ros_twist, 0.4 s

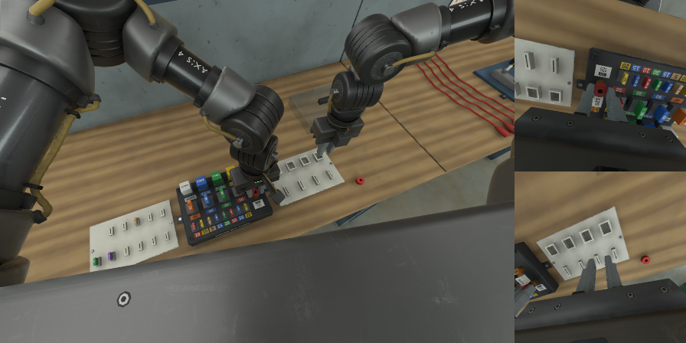R 415 -257 117, 0 0 -100, 7 -100 0, 18. L 340 -41 74, 0 0 -100, -19 98 0, 23. Base. Camera 115 -11 602, 47 -8 -88, -16 -99 0

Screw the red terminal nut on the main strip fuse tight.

right_twist: {linear: {x: 0.000, y: 0.000, z: 0.000}, angular: {x: 0.00, y: 0.00, z: 0.00}}
right_gripper: {position: 0.018}
left_twist: {linear: {x: -0.001, y: -0.001, z: 0.000}, angular: {x: 0.00, y: -0.01, z: -0.01}}
left_gripper: {position: 0.038}
cmd_vel: {linear: {x: 0.000, y: 0.000}, angular: {z: 0.000}}
